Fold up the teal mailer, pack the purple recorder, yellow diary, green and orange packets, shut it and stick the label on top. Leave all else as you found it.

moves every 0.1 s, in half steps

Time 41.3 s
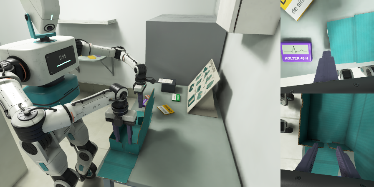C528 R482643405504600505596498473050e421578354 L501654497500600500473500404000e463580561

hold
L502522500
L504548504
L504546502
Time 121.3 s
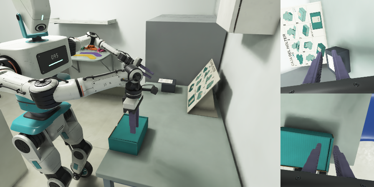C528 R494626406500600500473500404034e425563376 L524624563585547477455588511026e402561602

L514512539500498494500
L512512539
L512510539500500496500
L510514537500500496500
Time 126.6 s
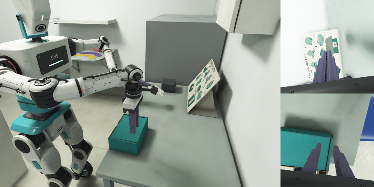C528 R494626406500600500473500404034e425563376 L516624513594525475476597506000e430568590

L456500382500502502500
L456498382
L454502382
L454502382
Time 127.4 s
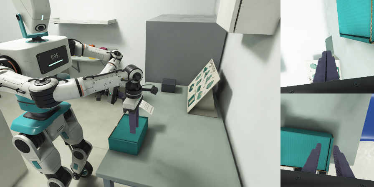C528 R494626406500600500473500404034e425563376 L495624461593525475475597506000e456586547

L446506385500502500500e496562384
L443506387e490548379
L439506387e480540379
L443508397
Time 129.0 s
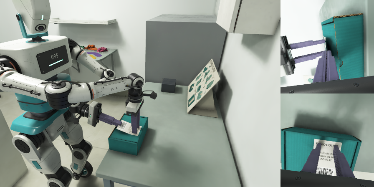C528 R495642424500600500473500404034e429571388 L475638429593525474476597506000e447606512

hold
hold
L498498500500500500512
L498494500
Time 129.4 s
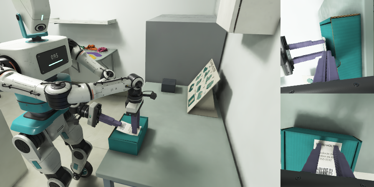C528 R495642424500600500473500404034e428572388 L475638429593526474475597507000e447606512

hold
L492498502502500502500
L461502510505500518500
L435506519507500530500e486522507
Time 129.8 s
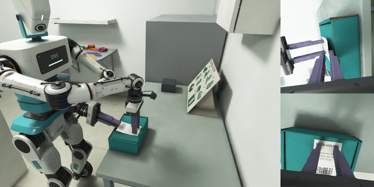C528 R495642424500600500473500404034e428572388 L472638430591531474470595508012e447607512

Re500496502 L453508514505500520500e484522507
L484506505
hold
hold
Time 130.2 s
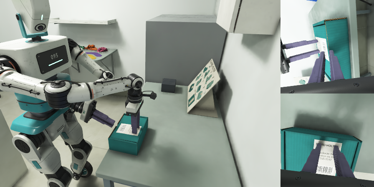C528 R495642424501600500473500404034e429571388 L465639432588540475462592510012e445609513

hold
hold
L502500498
L504500498
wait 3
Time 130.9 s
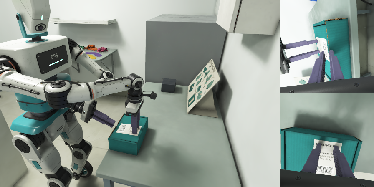C528 R495642424501600500473500404034e429571388 L466639432588540475462592510012e445609513

L496516502486494505500
L492534504474488507500
L498544502482490503500
R498508500 L508546498
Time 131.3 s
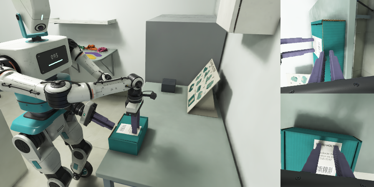C528 R495642424501600500473500404034e429571388 L465645432589539476459591497012e441614514

R480510505 L508530496
R459510510 L502512500500502502500
R447510511
R445510513 L502500500
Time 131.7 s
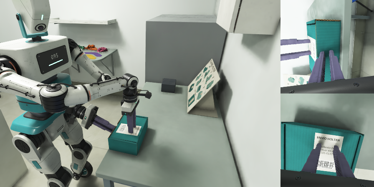C528 R490642425502600500473500404034e426572382 L466649432588540475458591497012e441614515

R445512513
R445512513
R445512513e489504477
R445512513
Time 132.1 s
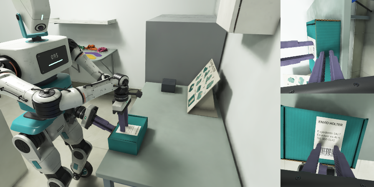C528 R478642428502600499473500404034e424573376 L465649432588540475458591497012e441615515

R464512508
R482510503
hold
hold
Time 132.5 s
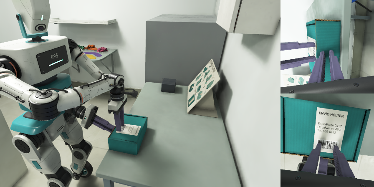C528 R475642429502600499473500404034e423573374 L465649432588540475458591497012e441615515

R490470492502500506540 L498482538494496500500
R487434477502500504540 L494462578488494501540
R482426449500500502540 L501452592486494503540e522482581
R472444425500500502532 L518446587486492503540e524472583
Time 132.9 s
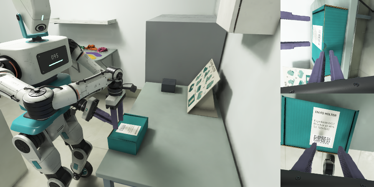C528 R472632424501600500473500404070e420568369 L465642445588539475457590489012e444613527

R468456412 L528446583486492503540e518468587
R466456414 L530444584484492501540e512464591
R466458414 L530444586484492501540
R470460420 L528448577486492501527
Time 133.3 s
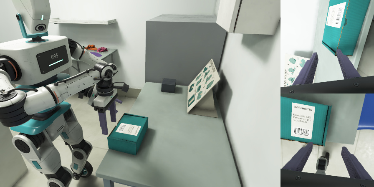C528 R465622405501600501473501404080e409564354 L471630463589539475456587477053e446605547

R480478449 L518468547
R493492484 L505490516498498500500
hold
hold
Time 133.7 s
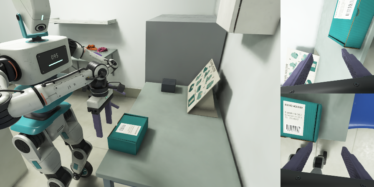C528 R462619398500600500473500404080e405563350 L473626469589538475456585473079e446601554

hold
hold
hold
hold
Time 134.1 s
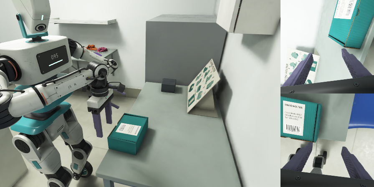C528 R462619398500600500473500404080e405563351 L473626469589538475456586473079e446602554

hold
hold
hold
hold
